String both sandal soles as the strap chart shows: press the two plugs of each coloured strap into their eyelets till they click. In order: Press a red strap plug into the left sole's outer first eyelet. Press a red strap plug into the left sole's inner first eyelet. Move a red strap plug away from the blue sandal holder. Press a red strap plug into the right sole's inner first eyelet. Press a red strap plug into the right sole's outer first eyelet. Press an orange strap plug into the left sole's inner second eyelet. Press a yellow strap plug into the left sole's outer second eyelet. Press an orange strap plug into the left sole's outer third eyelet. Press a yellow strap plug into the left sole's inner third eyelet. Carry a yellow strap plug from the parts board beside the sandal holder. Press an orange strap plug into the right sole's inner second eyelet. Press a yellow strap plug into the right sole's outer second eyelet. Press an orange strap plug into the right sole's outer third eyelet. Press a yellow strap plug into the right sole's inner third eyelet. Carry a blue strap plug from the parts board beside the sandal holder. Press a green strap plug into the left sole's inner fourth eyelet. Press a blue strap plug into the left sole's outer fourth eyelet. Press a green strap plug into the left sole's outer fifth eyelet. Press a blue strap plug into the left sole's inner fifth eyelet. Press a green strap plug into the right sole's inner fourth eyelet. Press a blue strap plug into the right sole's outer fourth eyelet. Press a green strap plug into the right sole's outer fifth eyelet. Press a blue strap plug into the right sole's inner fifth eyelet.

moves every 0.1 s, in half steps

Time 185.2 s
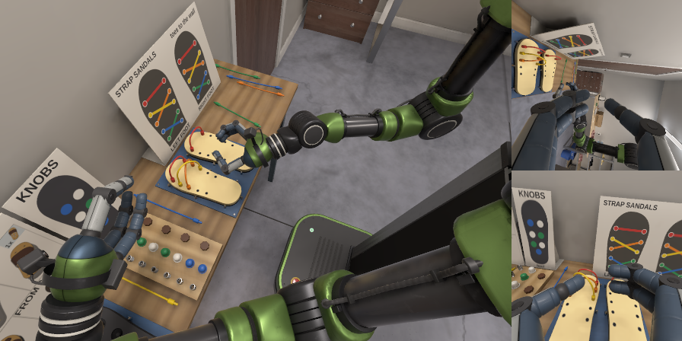C561 R476643349406523527523483596030t500476630i512523630m488523631e617630367 L453593291512523597504403523021t500520646i512482647m488481647e525623253

R503446501e498448501 L504446502e501448502
R503452501e500448500 L503454501e503448501
R503466501e500454500 L503466501e504456502
hold
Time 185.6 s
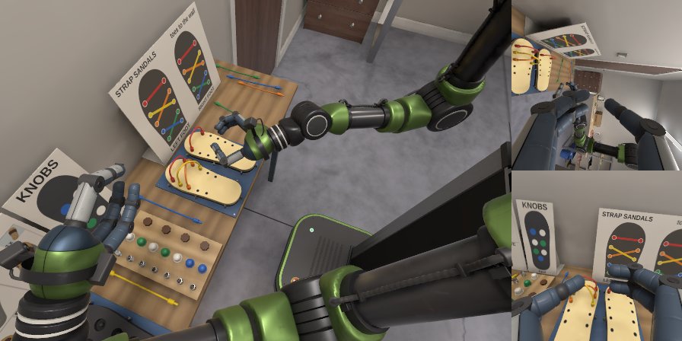C561 R476634349406523527523483596030t500476630i512523630m488523631e617621367 L453584291512523597504403523021t500520646i512482647m488481647e526614253

hold
hold
hold
hold
hold
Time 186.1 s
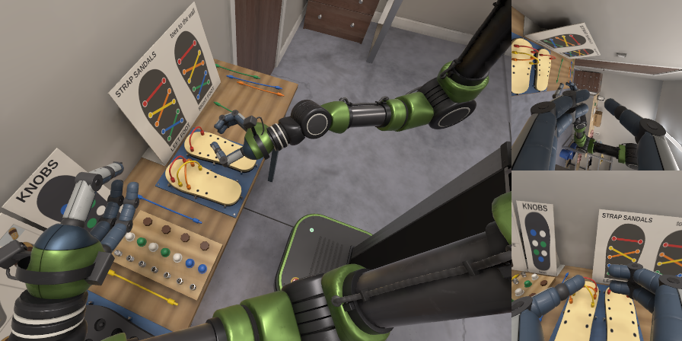C561 R476634349406523527523483596030t500476630i512523630m488523631e617620367 L453583291512523597503403523021t500520646i512482647m488481647e526613253

R509492520487502492500 L499526498491496501500
R518488541470502484500 L494556494481492503500
R529480572448502473500 L490598485463492510500
R540476591433502468500 L490624475451494514500
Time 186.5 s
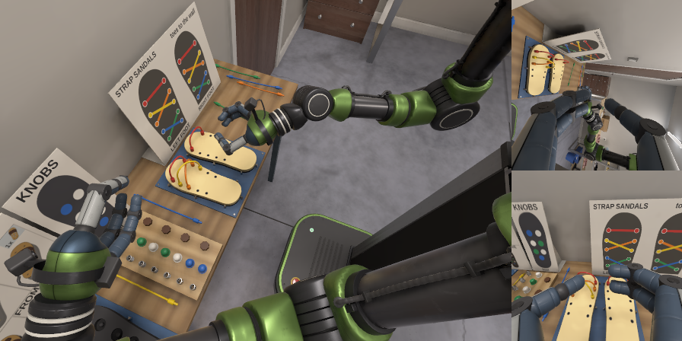C561 R479632356410537522523499597030t500476630i512523630m488523631e619620366 L451594290507536593505407535021t500520646i512482647m488481647e527613253

R549472605422502466500 L489642466442498515500
R555472607418500468500 L487648463441498513500
R562474610417498469500 L480648467445496511500
R567476614416498472500 L477650472446490510500
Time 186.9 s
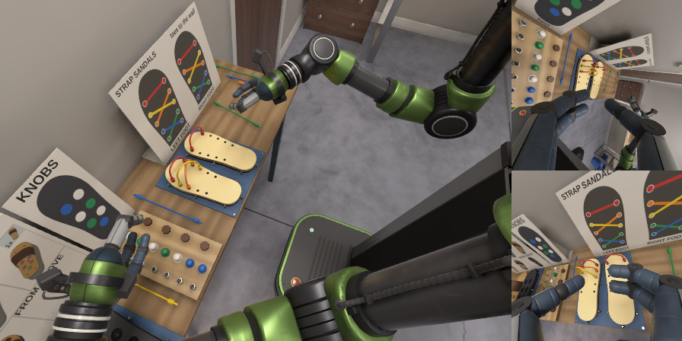C561 R487629372418557502526535590030t500476630i512523630m488523631e618620360 L449617284503561579510421560021t500520646i512482647m488481647e527613252

R576478620416496475500 L475650481448486509500
R584480624415496478500 L474650483448484509500
R592478626414494480500 L482650476445490511500
R597478625418492483500 L487646463440500511500
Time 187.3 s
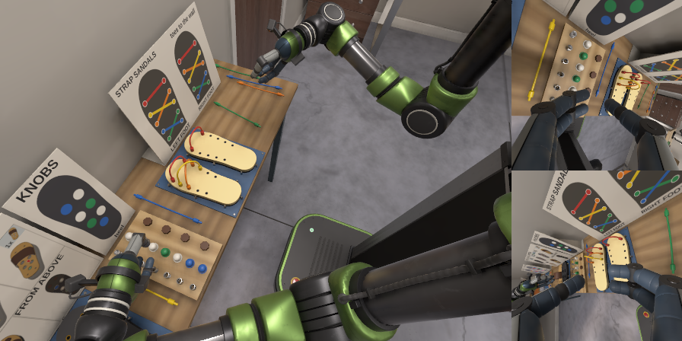C561 R500625391426560469531570564030t500476630i512523630m488523631e607621361 L444644280494582558508443582021t500520646i512482647m488481647e529614254

R592480614427492484500 L501636437435516510500
R579484596441494487500 L513620419434532506500
R561488572454496490500 L525594411441540499500
R545492549466496492500 L531572417454540492500
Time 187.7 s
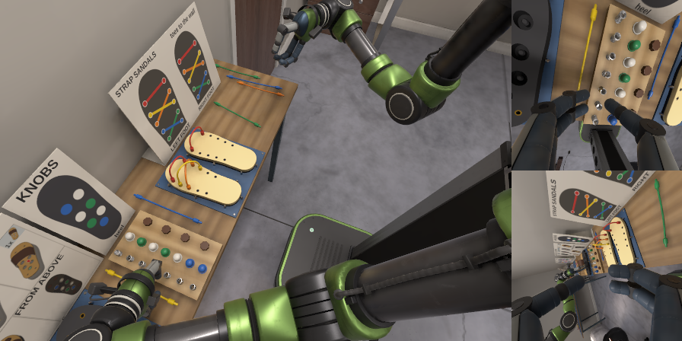C561 R515622409432548444534588533030t500476630i512523630m488523631e600621370 L445668266497598522526479594021t500520646i512482647m488481647e527614255

R526496528 L530552437469530490500
R513498513491498497500 L523540458480520492500
L513524479489510495500
L506512491
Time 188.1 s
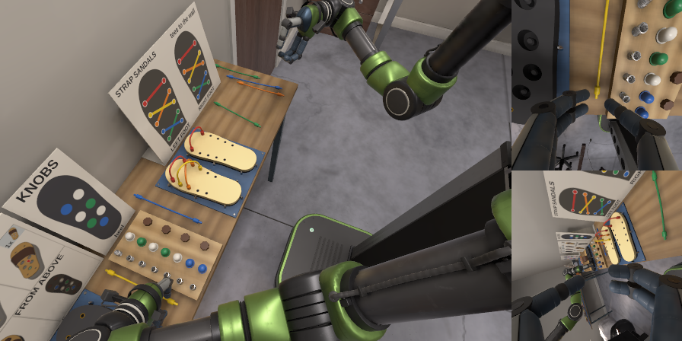C561 R517621411434545440536589528030t500476630i512523630m488523631e599620373 L449675259504599511536489593021t500520646i512482647m488481647e525613254

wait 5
L502498499
hold
hold
L506520501500502500500
L508540504
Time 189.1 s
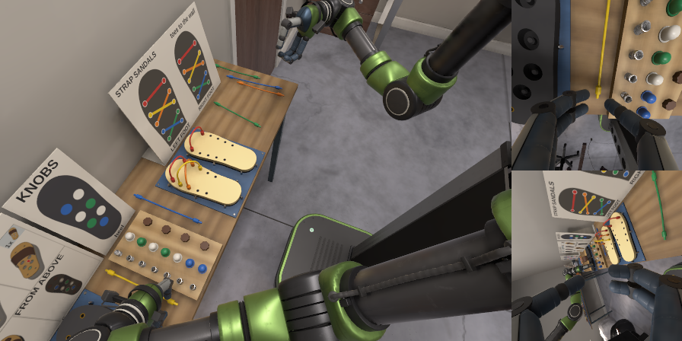C561 R517622411434545440536589528030t500476630i512523630m488523631e599620373 L449675258504599510536489593021t500520646i512482647m488481647e524612254

L508554504
L504552502498502501500
L503540501
L502528499
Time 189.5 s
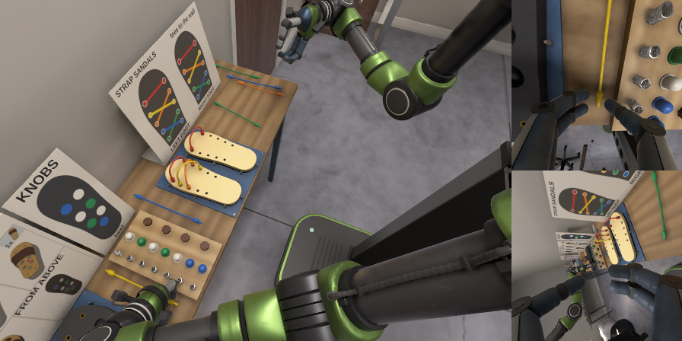C561 R517622411434545440536589528030t500476630i512523630m488523631e599620373 L449684259504599510537490592021t500520646i512482647m488481647e524612254

L502518499500500500500
L502512499
hold
L503502501
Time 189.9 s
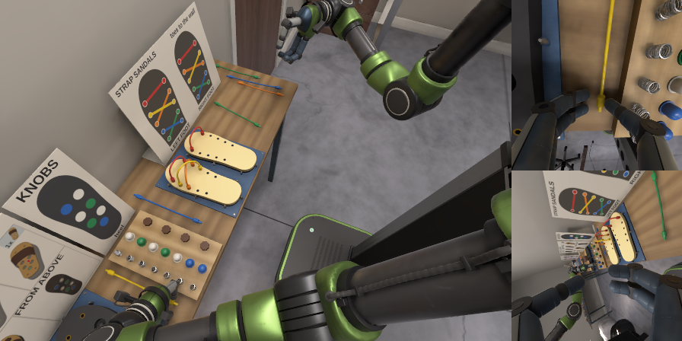C561 R517621411434545440536589528030t500476630i512523630m488523631e599620373 L449687259504599510537490592021t500520646i512482647m488482647e523612254

hold
Li500499500
hold
Lt500496500i500504500m500505500
L503502501498500501500t500495500i500505500
L502502499497500502500t500495500i500505500m500505500
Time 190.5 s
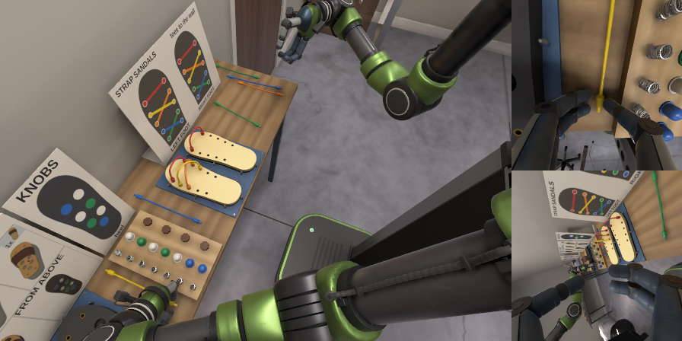C561 R517622411434545440536589528030t500476630i512523630m488523631e599620373 L449687259503600509537490592014t500516646i512485647m488485647e523612254

L503502498492500503500t500499500i500505500m500505500
L503502498491500504500t500501500i500505500m500505500
L503502501489500505500i500505500m500505500
L503502501487500506500i500505500m500505500
